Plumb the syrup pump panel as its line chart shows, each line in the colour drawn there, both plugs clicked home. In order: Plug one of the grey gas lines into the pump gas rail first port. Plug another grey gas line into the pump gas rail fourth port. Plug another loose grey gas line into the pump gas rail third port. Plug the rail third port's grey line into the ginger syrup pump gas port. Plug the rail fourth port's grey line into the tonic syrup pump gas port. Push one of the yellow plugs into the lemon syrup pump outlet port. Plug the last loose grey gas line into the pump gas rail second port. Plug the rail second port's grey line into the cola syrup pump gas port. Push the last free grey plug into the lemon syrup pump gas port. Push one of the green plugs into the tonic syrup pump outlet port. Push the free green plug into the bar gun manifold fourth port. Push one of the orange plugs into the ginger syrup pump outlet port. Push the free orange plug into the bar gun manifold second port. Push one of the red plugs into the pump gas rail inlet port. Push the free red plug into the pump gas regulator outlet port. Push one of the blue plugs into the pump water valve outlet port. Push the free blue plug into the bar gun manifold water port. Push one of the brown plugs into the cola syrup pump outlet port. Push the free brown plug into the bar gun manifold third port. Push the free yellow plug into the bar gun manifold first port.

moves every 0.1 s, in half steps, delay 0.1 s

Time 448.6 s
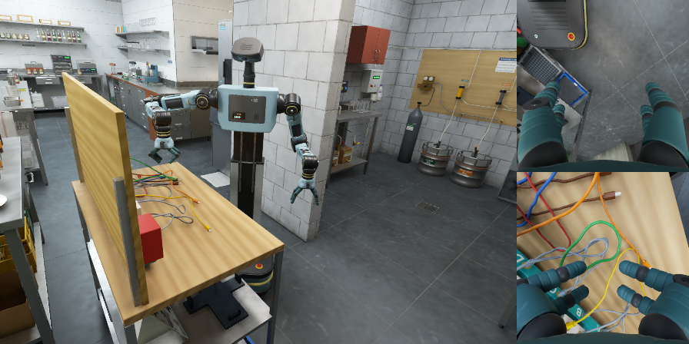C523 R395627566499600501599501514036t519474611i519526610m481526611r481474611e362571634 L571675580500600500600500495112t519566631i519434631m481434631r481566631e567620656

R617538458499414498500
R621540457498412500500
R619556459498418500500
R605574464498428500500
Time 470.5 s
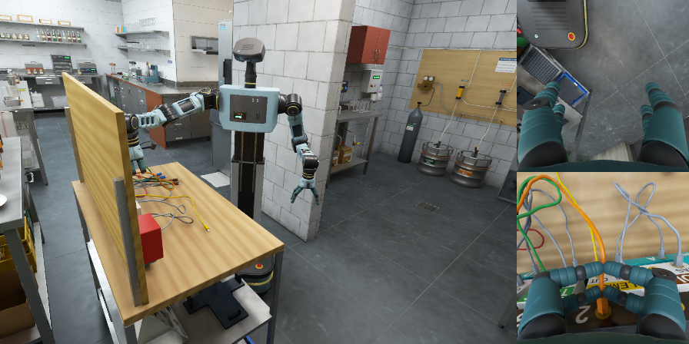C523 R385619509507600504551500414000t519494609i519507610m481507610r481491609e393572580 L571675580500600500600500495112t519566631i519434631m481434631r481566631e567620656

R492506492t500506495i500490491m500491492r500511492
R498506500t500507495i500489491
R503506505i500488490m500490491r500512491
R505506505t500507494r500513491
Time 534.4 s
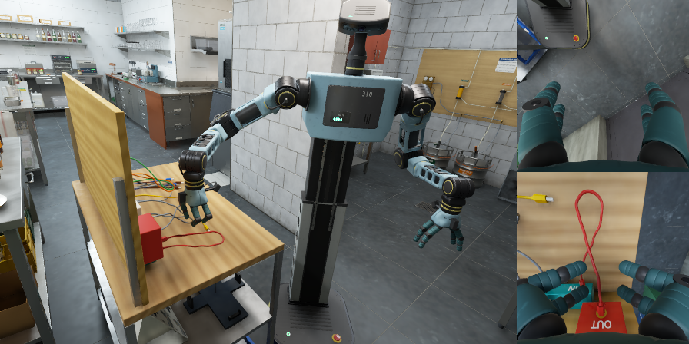C523 R455632450499600500560500420036t519474611i519526610m481526611r481474611e471567524 L669645457500600500600500495112t519566631i519434631m481434631r481566631e665591533

R633448530503536497500e529526534
R626450524502536499500
R610456520502532499500
R588464517502526499500
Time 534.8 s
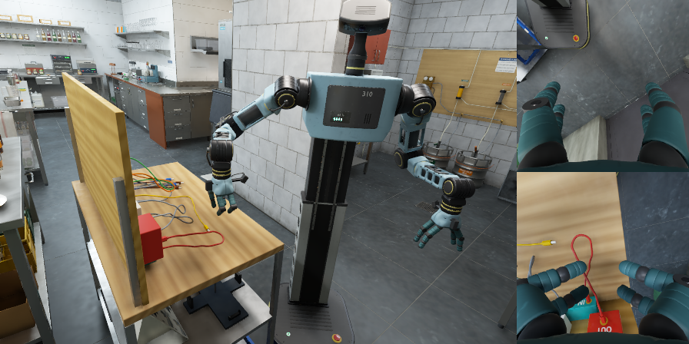C523 R476623455500600501544500410036t519474611i519526610m481526611r481474611e475570531 L669645457500600500600500495112t519566631i519434631m481434631r481566631e665591533

R565474514500520498500e506508501
R543482508500514498500e498498500
Re494494499
R512496503
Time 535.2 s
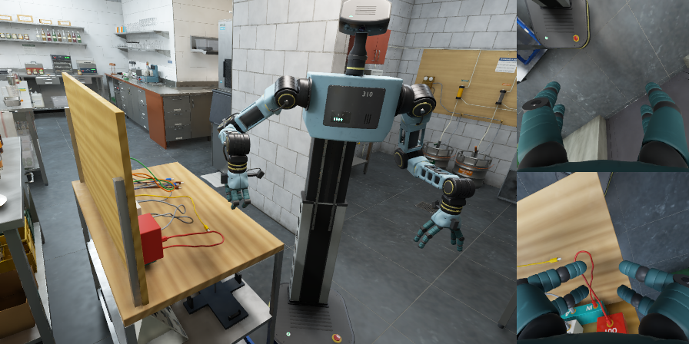C523 R488618457500600501532501405036t519474611i519526610m481526611r481474611e476572532 L669646457500600500600500495112t519566631i519434631m481434631r481566631e665591533

hold
hold
hold
hold
B497498500
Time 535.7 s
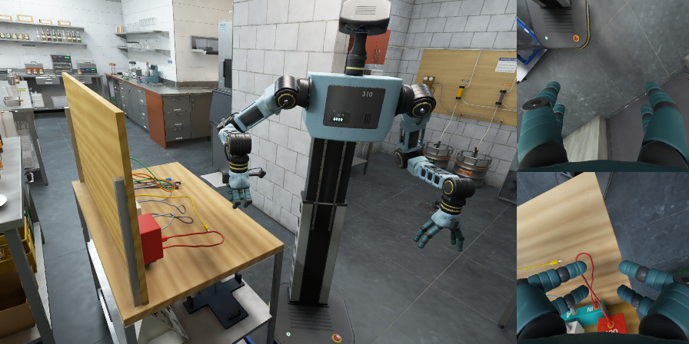C523 R490618457501600501531501405036t519474611i519526610m481526611r481474611e476572532 L669645457500600500600500495112t519566631i519434631m481434631r481566631e665591533

B493494500
B488490500
B483486500
B478481499
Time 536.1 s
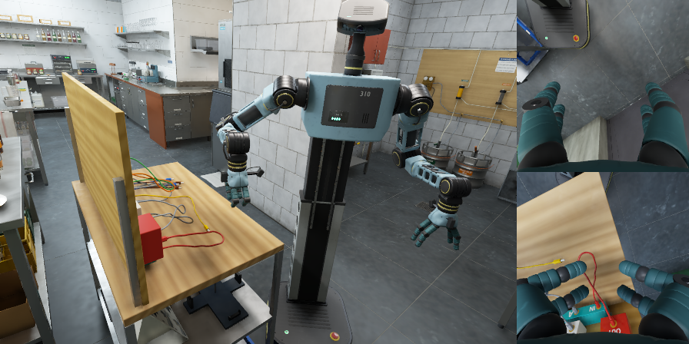C523 R488618461501600501531501405036t519474611i519526610m481526611r481474611e474572534 L667646460500600500600500495112t519566631i519434631m481434631r481566631e663591536

B474477499
B469473499
B465470500
B461466500
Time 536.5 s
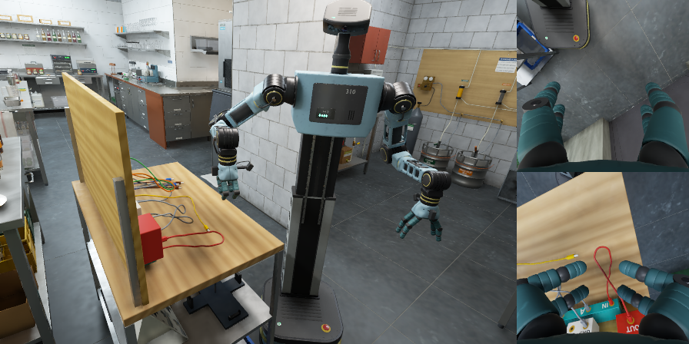C523 R478618473501600501531501405036t519474611i519526610m481526611r481474611e465572546 L657646472500600500600500495112t519566631i519434631m481434631r481566631e655591547

B458463499
B454460499
B452458499
B449456499
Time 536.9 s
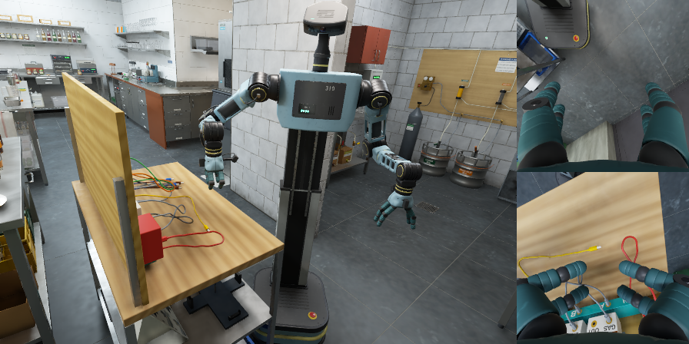C523 R465618490501600501531501405036t519474611i519526610m481526611r481474611e451572564 L644646489500600500600500495112t519566631i519434631m481434631r481566631e640591565

B447454499
B445452499
B444451499
B443451499
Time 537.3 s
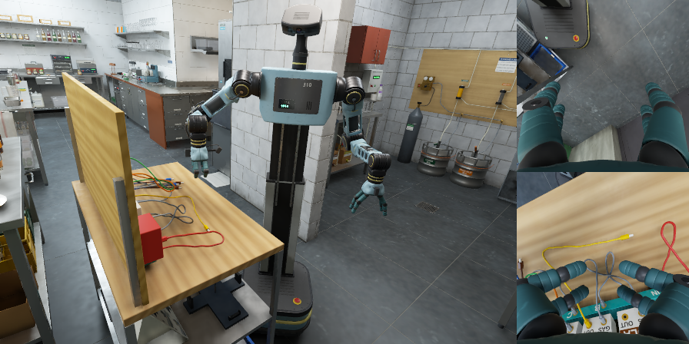C523 R444618516501600501530501405036t519474611i519526610m481526611r481474611e433572588 L623646515500600500600500494112t519566631i519434631m481434631r481566631e622591588

B443450500
B443450499
B443451499
B444452499
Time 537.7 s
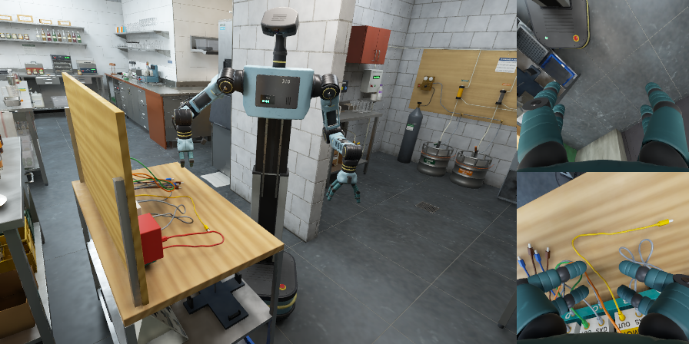C523 R424618542501600501530501405036t519474611i519526610m481526611r481474611e413572613 L603645540500600500600500494112t519566631i519434631m481434631r481566631e603591613

B446453499
B448455499
B450457499
B453459500
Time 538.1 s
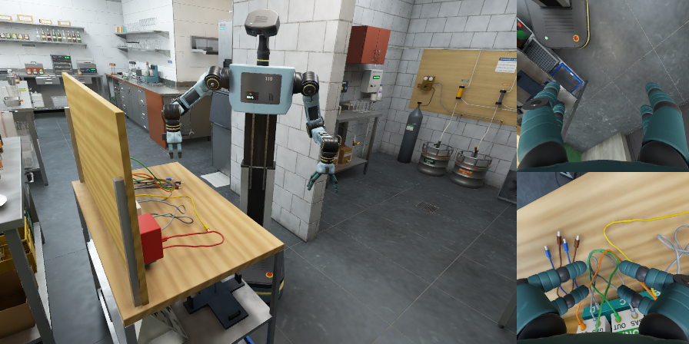C523 R405618566501600501530501405036t519474611i519526610m481526611r481474611e395572637 L584645563500600500600500494112t519566631i519434631m481434631r481566631e584591637

B456461500
B460465499
B463468499
B467471499
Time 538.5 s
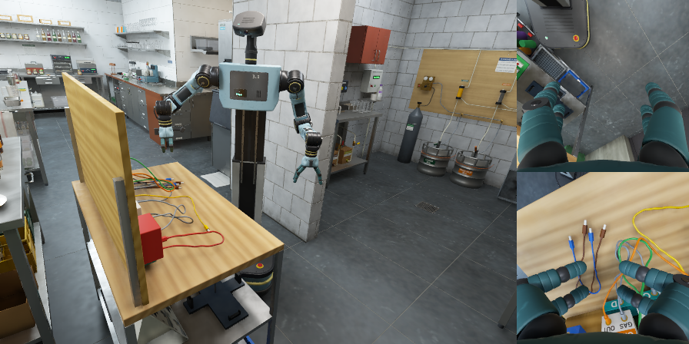C523 R390618585501600501530500405036t519474611i519526610m481526611r481474611e380572657 L570645582500600500600500494112t519566631i519434631m481434631r481566631e569591656

B471475500
B476479500
B481483500
B486488500
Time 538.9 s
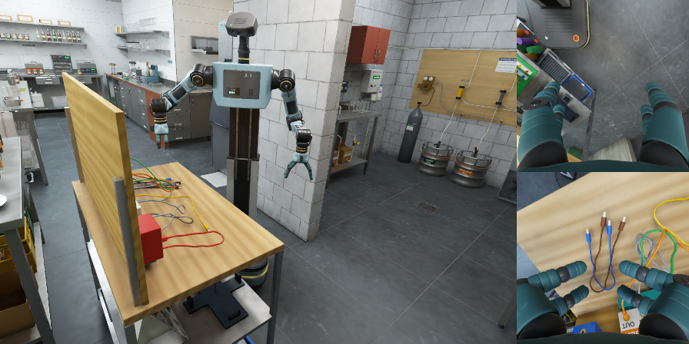C523 R381618598501600501530500405036t519474611i519526610m481526611r481474611e370572670 L560645595500600500600500494112t519566631i519434631m481434631r481566631e559591669

B491492500
hold
hold
hold
